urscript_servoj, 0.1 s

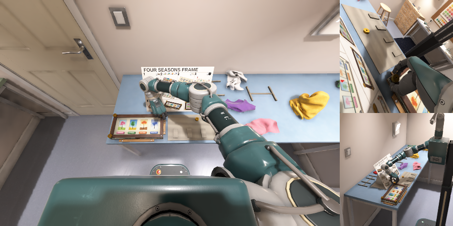R joints 65 -4 -99 49 91 -102 -154, 462 52 832, 1 -1 -100, -86 -51 0, 29, tips 15 24 124, 24 68 125, 7 69 125, -10 40 66, -22 39 60. Torso joints 793. Base. Head 0 62. Camera 118 0 1495, 47 0 -88, 0 -100 0
servoj([1.1383, -0.0730, -1.7314, 0.8493, 1.5865, -1.7842, -2.6886])
rq_move(178)
set_thumb([0.015, 0.024, 0.124])
set_index([0.024, 0.068, 0.125])
set_middle([0.007, 0.069, 0.125])
set_ring([-0.010, 0.040, 0.066])
set_little([-0.022, 0.039, 0.060])
set_torso([0.793])
set_base([0.000, 0.000, 0.0000])
set_head([0.0006, 1.0812])

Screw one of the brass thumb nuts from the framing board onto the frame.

servoj([1.1375, -0.0733, -1.7326, 0.8488, 1.5849, -1.7817, -2.6876])
rq_move(180)
set_thumb([0.015, 0.026, 0.125])
set_index([0.024, 0.066, 0.125])
set_middle([0.007, 0.068, 0.126])
set_little([-0.021, 0.039, 0.059])
